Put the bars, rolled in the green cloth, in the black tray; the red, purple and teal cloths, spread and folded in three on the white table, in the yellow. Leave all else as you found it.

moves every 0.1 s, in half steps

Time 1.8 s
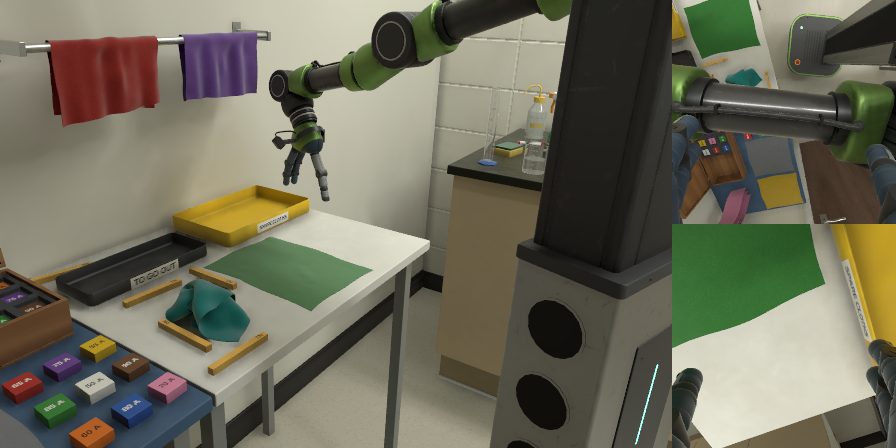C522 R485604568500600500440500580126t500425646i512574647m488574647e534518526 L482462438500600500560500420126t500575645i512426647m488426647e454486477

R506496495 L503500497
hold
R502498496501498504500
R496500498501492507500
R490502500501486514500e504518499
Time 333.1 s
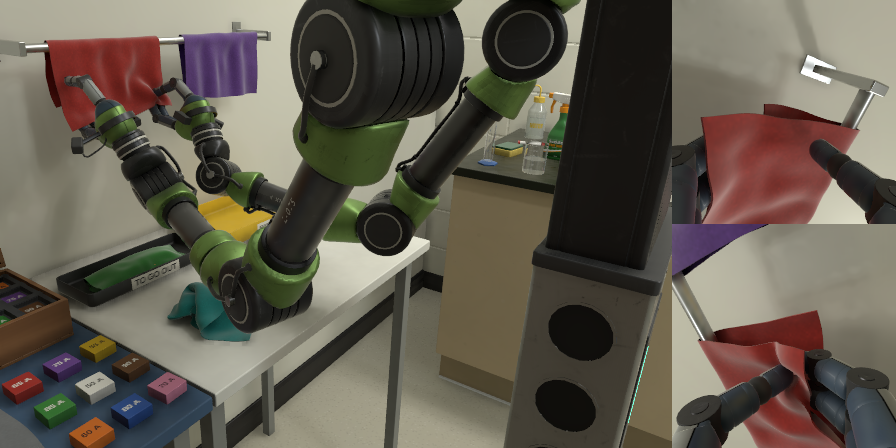C522 R408548545423466553459591498000t500498639i512506644m488506643e526594487 L382545509423466554512409460040t500529646i512472647m488472647e478593420

L515496490
L508498494
hold
hold
hold
L502500499t500498500i500502500m500502500
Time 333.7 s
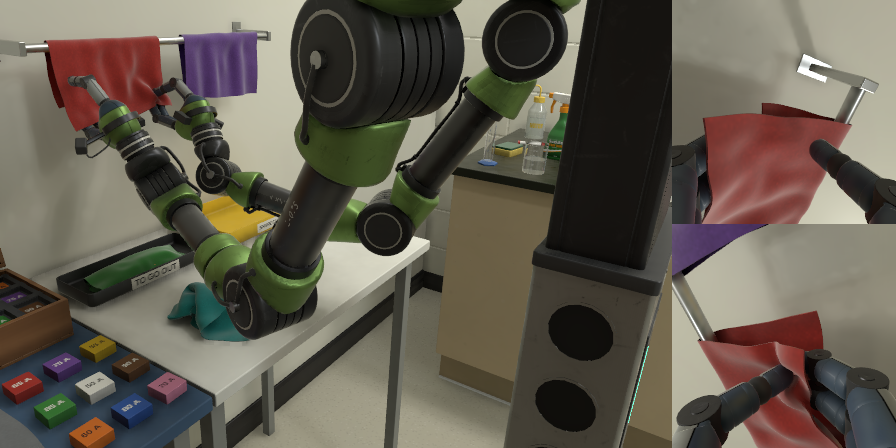C522 R408548545423466553459591498000t500498639i512506644m488506643e526594487 L384545507423466554513409460039t500529646i512472647m488472647e479594418

L501504502t500495499i500504499m500504499
L501506502t500496500i500503500m500504500
L501506502t500494498i500505499m500505499
L501506502t500485495i500512497m500512497
L501506502t500496500i500504500m500505500
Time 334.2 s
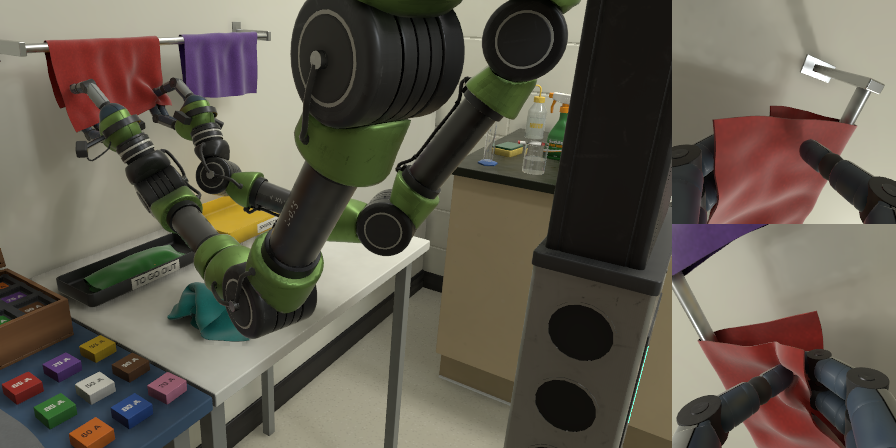C522 R408548545423466553459591498000t500498639i512506644m488506643e526594487 L384546508423466554513409460019t500518643i512481645m488481645e479594419

L501506502t500499502i500503501m500503501
L501506502t500501502i500500501m500500501
L501506502t500489496i500510497m500510497
L501506502t500496500i500504500m500505500
L501506502t500498501i500503501
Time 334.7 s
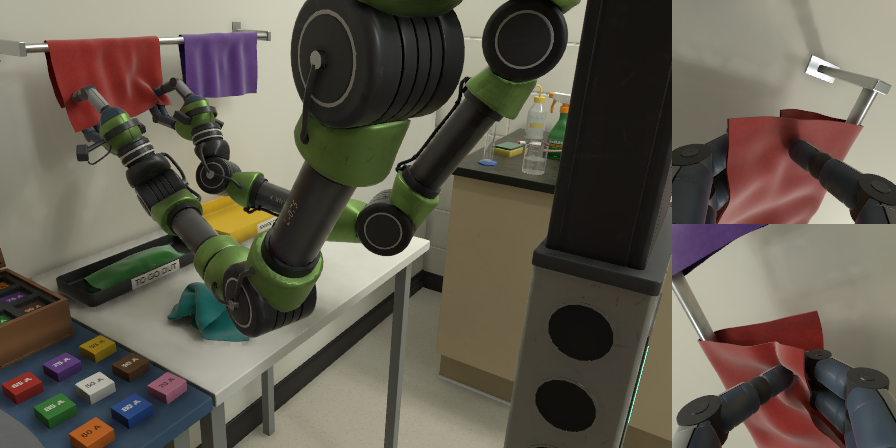C522 R408548545423466553459591498000t500498639i512506644m488506643e526594487 L384548509423466554513409460009t500513643i512486645m488487645e479594419

L501506502t500501503i500500502m500501502
L501506502t500498501i500503501m500503501
L501506502t500496500i500504500m500504500
L503506500t500495500i500505500m500505500
L503504500t500496500i500505500m500505500
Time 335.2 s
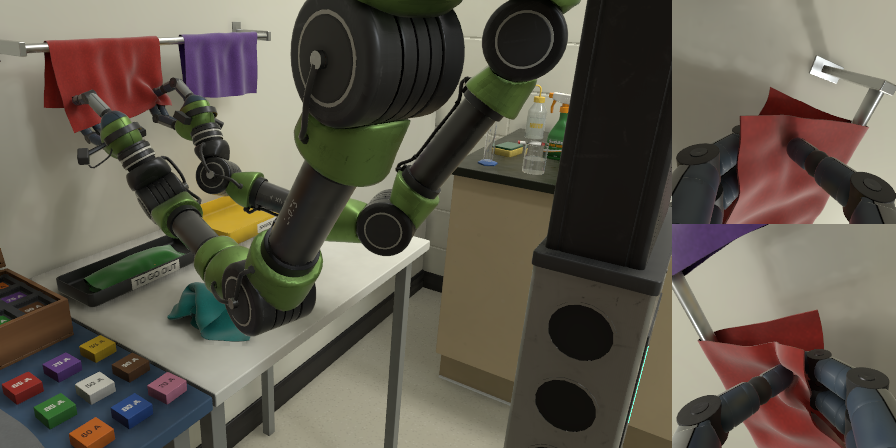C522 R408548545423466553459591498000t500498639i512506644m488506643e526594487 L384550509423466554513409460003t500510645i512490647m488491647e479594419

L503504500t500496500i500505500m500505500
Lt500495500i500505500m500505500
Lt500495500i500505500m500506500
L502498499t500495500i500506500m500506500
Lt500498499i500507499
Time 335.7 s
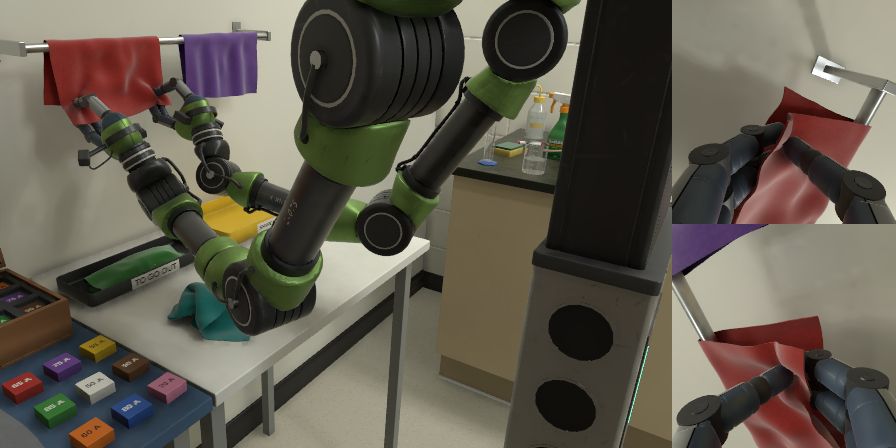C522 R408548545423466553459591498000t500498639i512506644m488506643e526594487 L384550510423466554513409460000t500508647i512494648m488495648e479594419

Lt500489495i500509496m500510495
Lt500476487i500518491m500519490
Lt500467479i500525485m500526484
Lt500467478i500525485m500526484
hold
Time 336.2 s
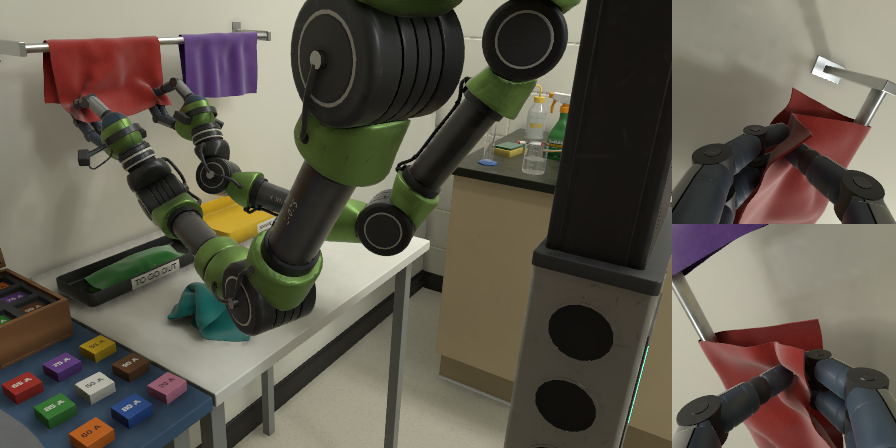C522 R408548545423466553459591498000t500498639i512506644m488506643e526594487 L384550510423466554513409460000t500506646i512496647m488497647e479594419

hold
hold
hold
hold
hold
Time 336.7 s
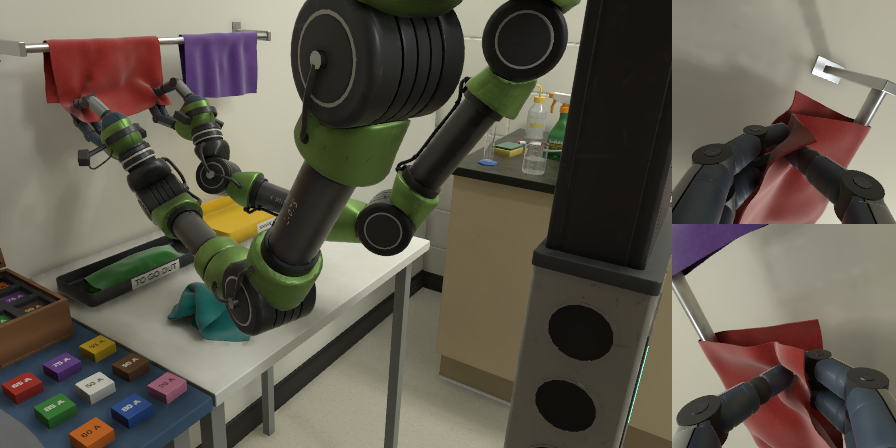C522 R408548545423466553459591498000t500498639i512506644m488506643e526594487 L384550510423466554513409460000t500505646i512496647m488497647e479594419

R505498496 L506496495
R512496493499500498500 L511496491499500498500
R520492486496500495500 L519494485496500495500
R529490482495500494500 L528490480496500493500
R536488478494500492500 L535488474495500491500
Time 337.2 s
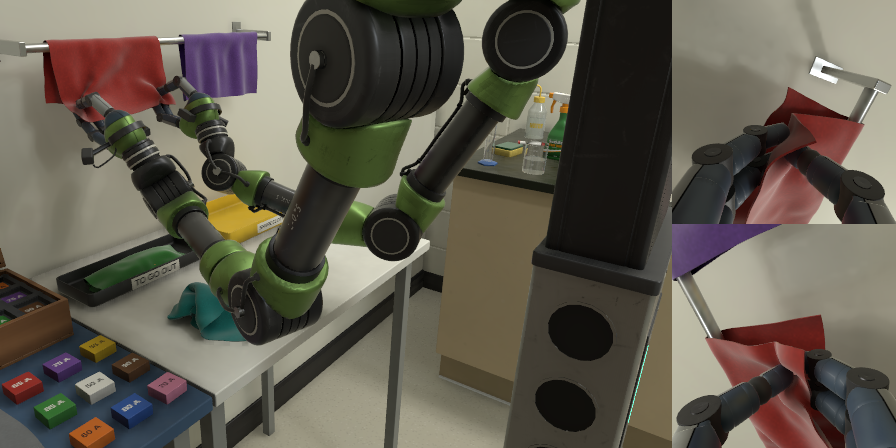C522 R412547542422469554461592496000t500498639i512506644m488506643e529596486 L387550507422469554510408462000t500505646i512496647m488497647e481596417

R542486476492500491500 L540488470494500489500
R545486473491500489500 L543488467491500489500
R547484472493500488500 L545486466491500489500
R546484470494500489500 L545486466491500489500
R544484472494500489500 L543486467494500489500
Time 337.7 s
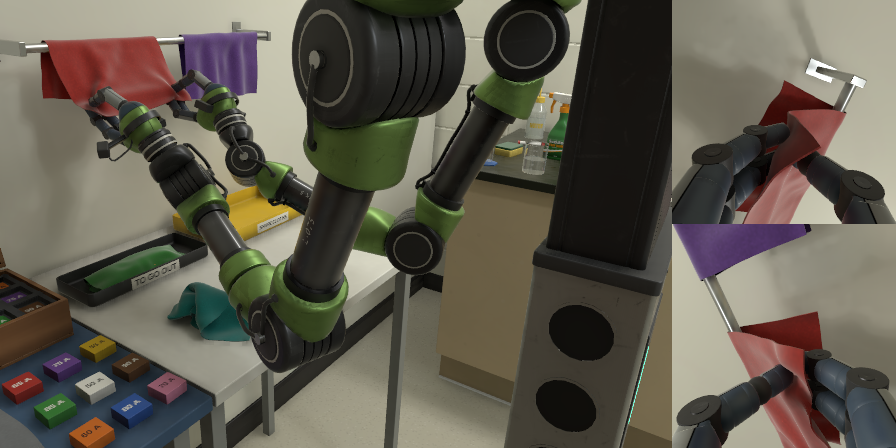C522 R421545537420479556469595490000t500498639i512506644m488506643e538601482 L396547500419480556502405468000t500505646i512496647m488497647e488601409

R541488474492500491500 L538488471494500489500
R536488478494500492500 L534490475495500491500
R527492483495500494500m500483492 L526492481495500494500
R520494489 L519494485
R511496494 L511496491
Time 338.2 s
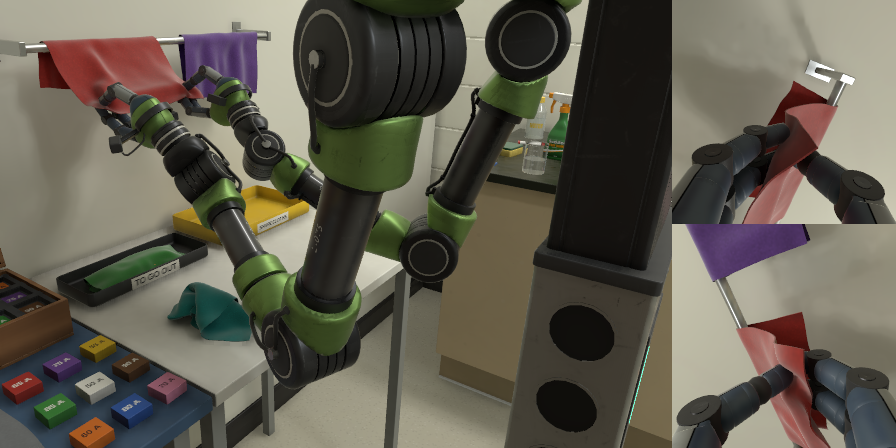C522 R427543533419486556474596486000t500498640i512506644m488506644e544603479 L401546496419486556497404471000t500505646i512496647m488497647e493603404

hold
hold
hold
hold
hold
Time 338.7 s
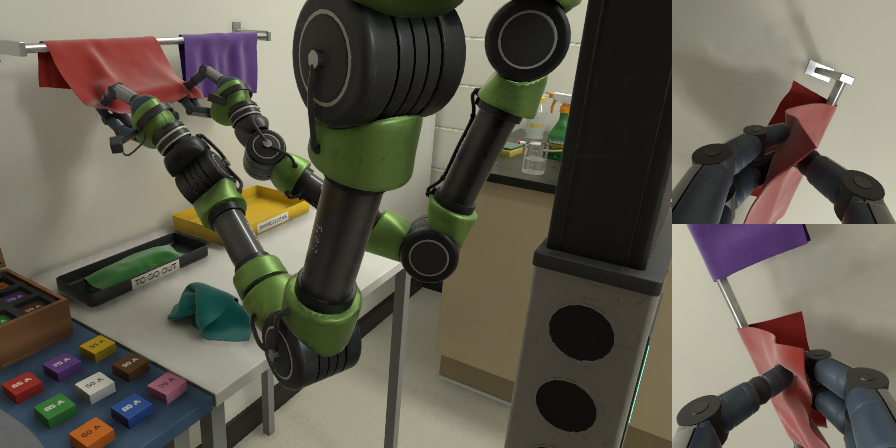C522 R427543533419486556474596486000t500498640i512506644m488506644e544603479 L402546496419486556497404471000t500505646i512496647m488497647e493603404

hold
hold
hold
hold
hold
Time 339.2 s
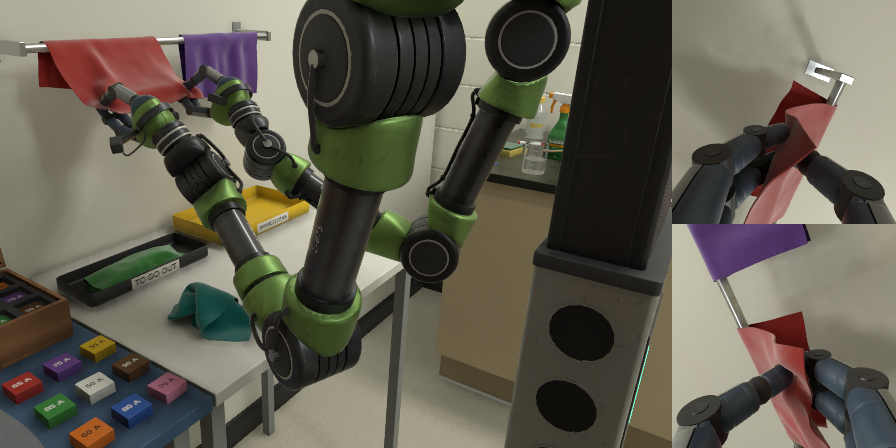C522 R427543533419486556474596486000t500498640i512506644m488506644e544603479 L402546496419486556497404471000t500505646i512496647m488497647e493603404

R504494499497500497500 L503492497497500497500
R504488499495500491500 L503486497494500492500
R506476498491500486500 L503476495490500488500
R509468498489500480500 L505470493488500482500
R510460497487500477500 L505462493485500479500
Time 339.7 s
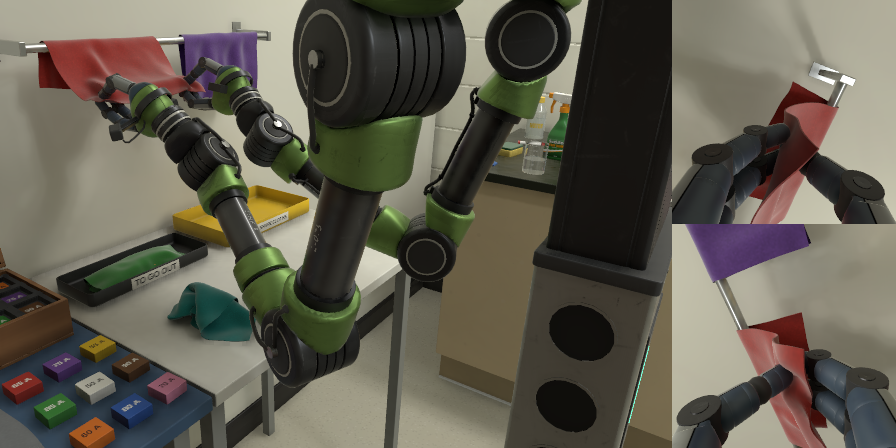C522 R428539533418496557482597481000t500498640i512506644m488506644e543603479 L402542495418496557488403477000t500505646i512496647m488497647e493603405

R509456495484500474500i500484492 L508456494481500477500
R509454495484500471500 L508452494480500475500
R507452496483500470500 L506452492476500473500
R507456496483498470500t500517490 L506454495477500475500
R506460495484498471500 L506458495478502476500
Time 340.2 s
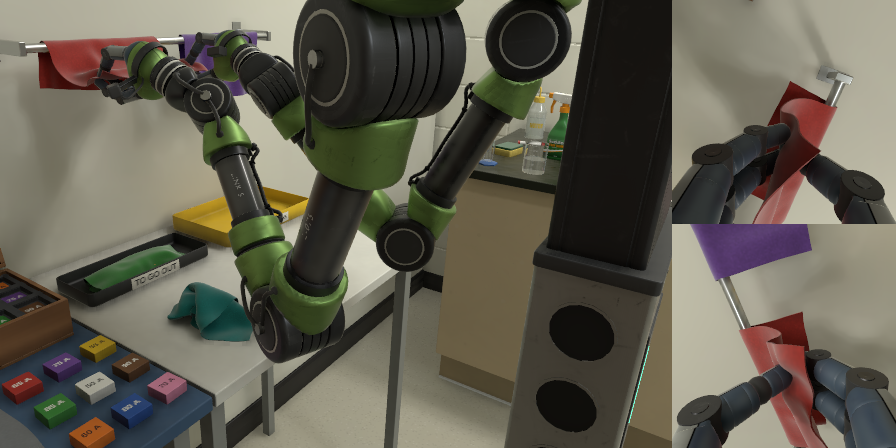C522 R429530532419520556502595469000t500498640i512506644m488506644e534599481 L403533494419520555471405492000t500505645i512496647m488497647e488600412

R506468495488498476500 L505468496484502480500
R505476496492498484500 L503476495487500485500
R506486498494500489500 L502486496492500491500
R504492499
hold
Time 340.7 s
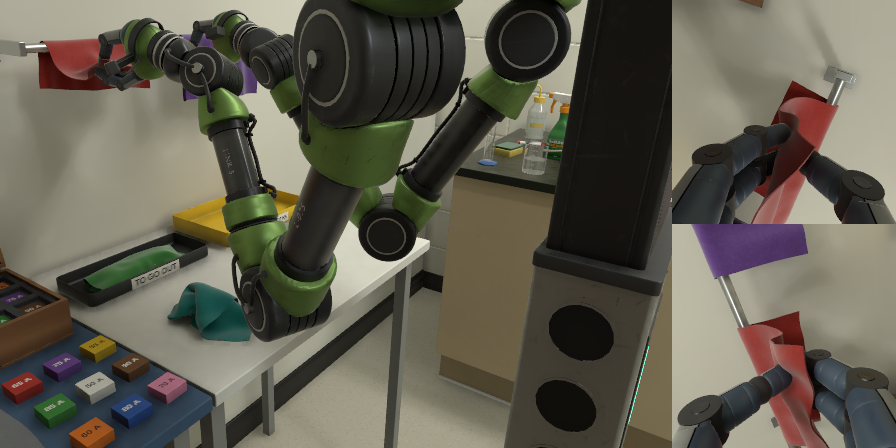C522 R430527532422531554512593464000t500498640i512506644m488506644e526595483 L403530494422531554463407499000t500505645i512496647m488497647e484596419

hold
hold
B498500500
B488500500
B473500500
B458500500
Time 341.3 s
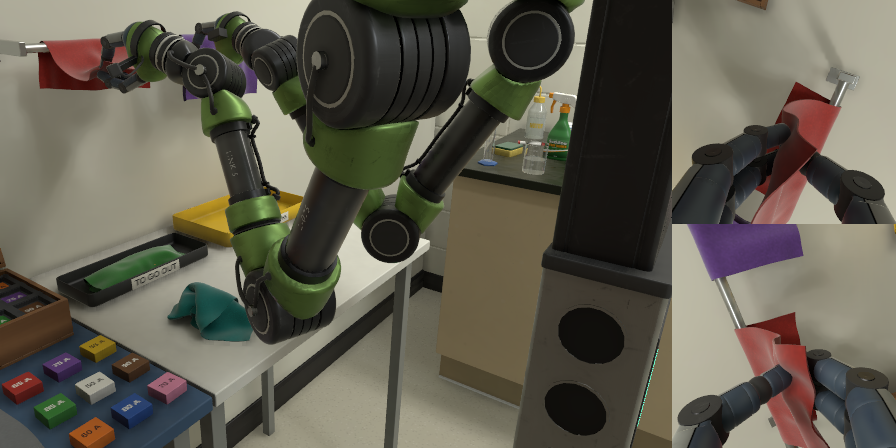C522 R432528530422532554513592464000t500498640i512506644m488506644e530595480 L406531492422532554462408499000t500505645i512496647m488497647e488596416

B448500500
B442500500
B442500500
B447500500
B457500500
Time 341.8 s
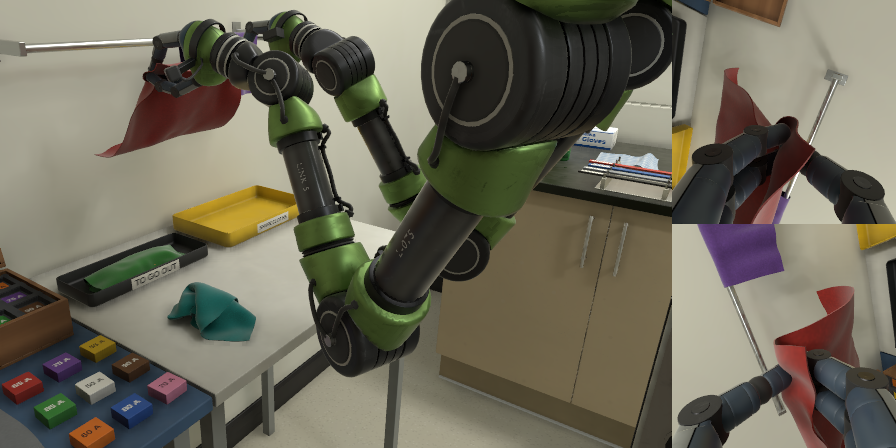C522 R459526512422531554512593464000t500498640i512506644m488506644e554595464 L433529474422530554463407498000t500505645i512497647m488497647e512596399

L493504504 B471500500
B486500500
B497494499
B501482499
B501468500
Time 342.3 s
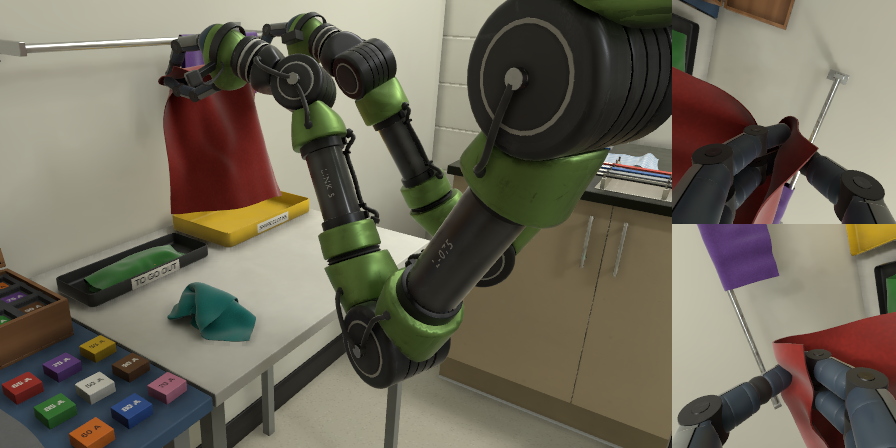C522 R465527510422531554513593465000t500498640i512506644m488506644e562595462 L439530472422531554462407498000t500505645i512497647m488497647e520596398

B500455500
B500446499
B499441499
B499441500
B500446500
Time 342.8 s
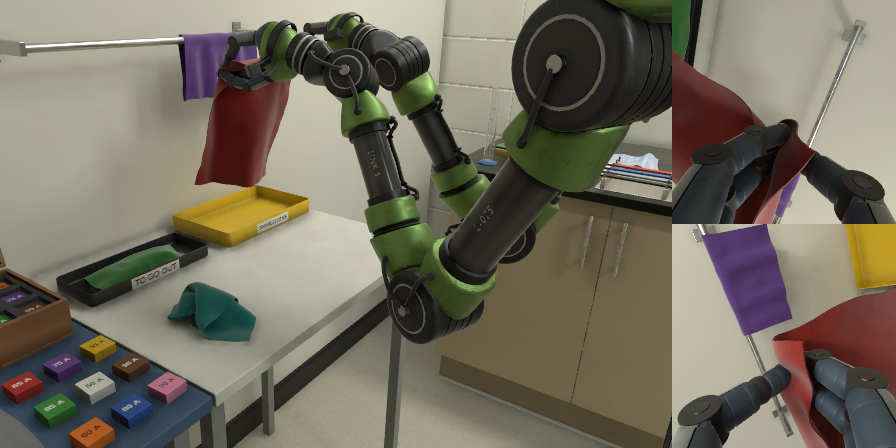C522 R483527535422531554512593464000t500498640i512506644m488506644e578595485 L457529497422531554463407499000t500505645i512497647m488497647e537596421

B501455500
B501466499
B500479500
hold
hold
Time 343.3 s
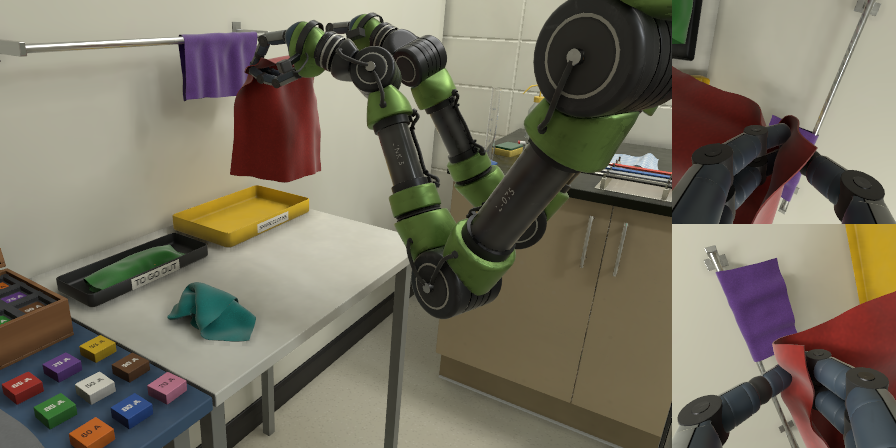C522 R492527548422531554512592464000t500498640i512506644m488506644e587595498 L466530510422531554463407499000t500505645i512497647m488497647e545596434

hold
hold
hold
hold
hold
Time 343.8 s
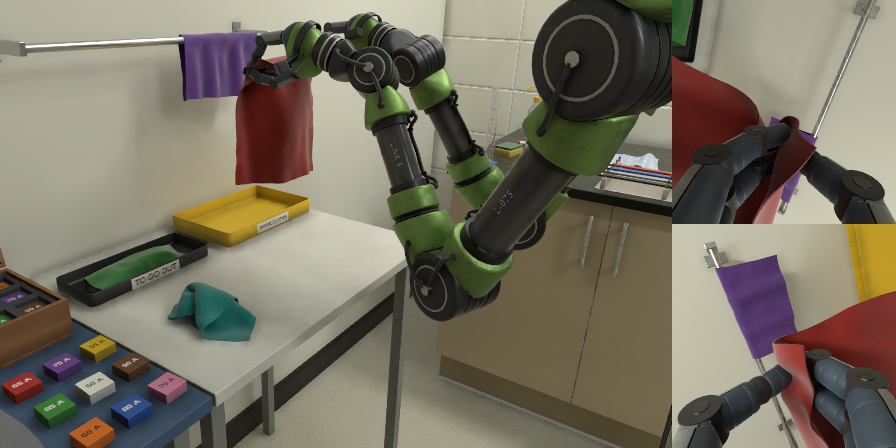C522 R491527547422531554512593464000t500498640i512506644m488506644e587595498 L465530509422531554462407499000t500505645i512497647m488497647e545596434

hold
hold
hold
hold
hold
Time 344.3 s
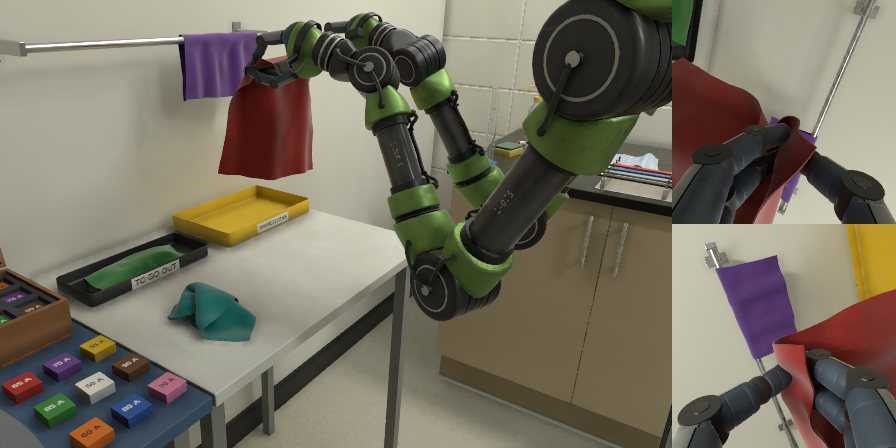C522 R491527547422531554512593464000t500498640i512506644m488506644e587595498 L465530509422531554462407499000t500505645i512497647m488497647e545596434

L503498500
hold
hold
hold
hold
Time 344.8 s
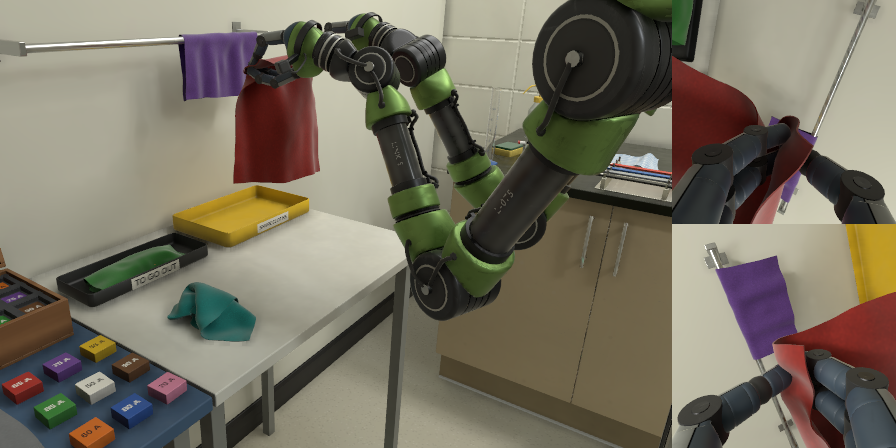C522 R491527547422531554512593464000t500498640i512506644m488506644e587595498 L465530509422531554462407499000t500505645i512497647m488497647e545596434

hold
hold
R498502501 L497502500
R493508504 L493508504
R485516510 L484516508
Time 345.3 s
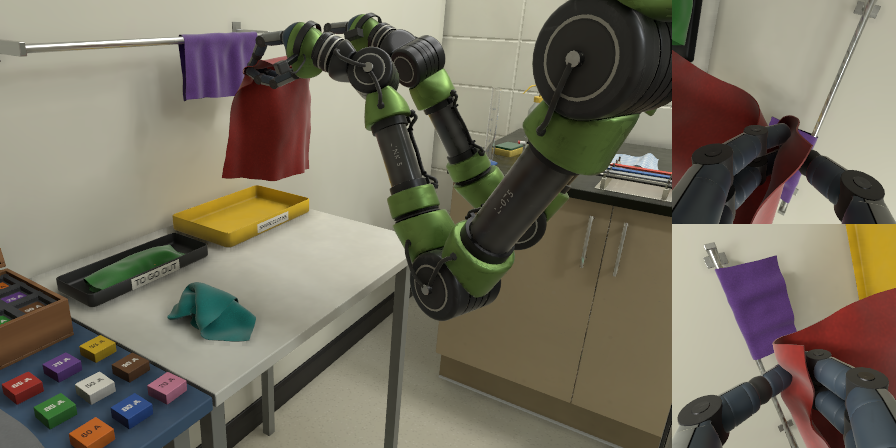C522 R490527547422531554512593464000t500498640i512506644m488506644e587595498 L464530510422531554463407499000t500505645i512497647m488497647e545596434

R477524516499500498500 L476524515499500498500
R469532523 L468534521
R463542528497500497500 L462540526497500497500
R457548533 L457550530
R453554534499500496500 L451554532497500497500
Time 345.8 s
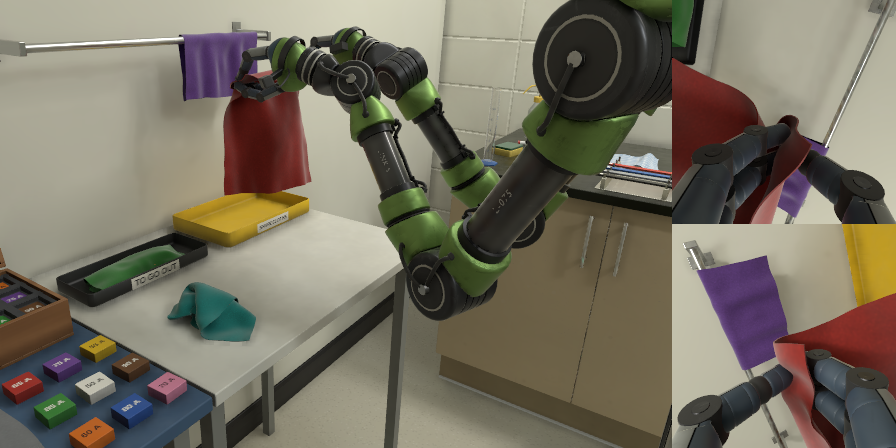C522 R483535552423533554513592463000t500498640i512506644m488506644e587595499 L457538515422533554461408500000t500505645i512497647m488497647e543595433

R449558536 L448560535497500497500
R448560537499498496500 L447562536496500495500
R448564537497498497500 L448564535
R449566536496498495500 L448564535496500495500
R453566534496500495500 L451566532496500495500
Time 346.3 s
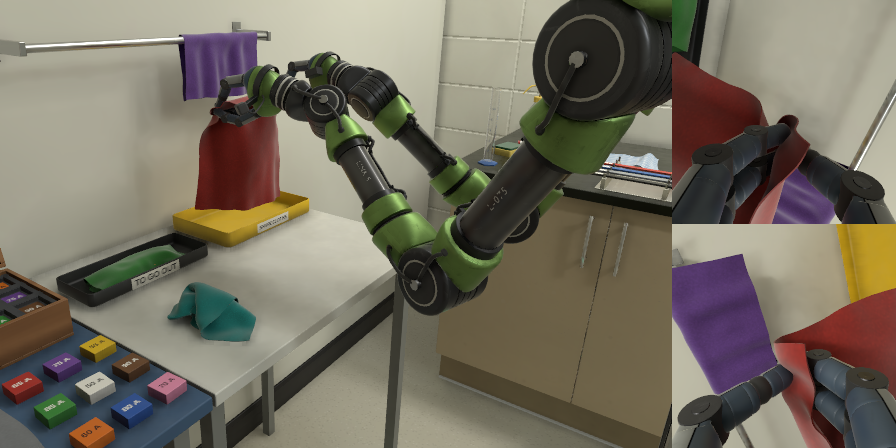C522 R471549560423536553517591462000t500498640i512506644m488506644e585593502 L445552523423536553459409502000t500505645i512497647m488497647e540594435

R457564533498500494500 L454566530496500495500
R462562529498500494500 L461564524496500495500
R468560524 L468560521496500495500
R477554516496500495500 L476554515496500495500
R486550511498498494500 L485550510496500495500
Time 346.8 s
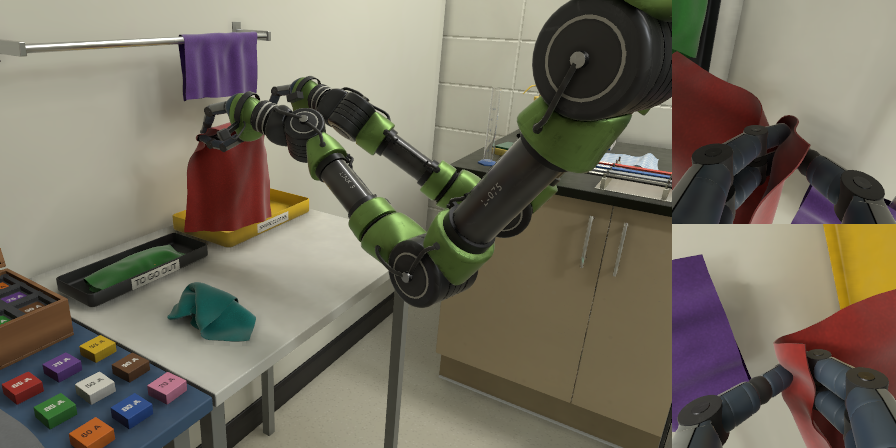C522 R463563566425540552520590460000t500498640i512506644m488506644e583591504 L437566529425540552455411505000t500505645i512497647m488497647e537592436

R495544504496498493500 L494544502495500494500
R504540499496498493500 L503540495495502494500
R512536493496500493500 L511536491493502495500
R517534489496500493500 L515534487493502495500
R521534485495500491500 L520534486492500494500
